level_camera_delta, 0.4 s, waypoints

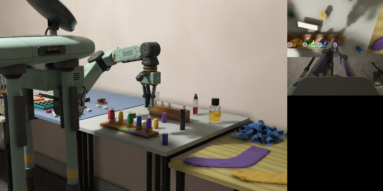R 30 362 1650, 0 100 0, 75 0 -67, 11. Base. Camera 512, 0 19 98, 100 0 0

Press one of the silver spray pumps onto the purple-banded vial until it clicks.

R500529501500500500489 B500500500
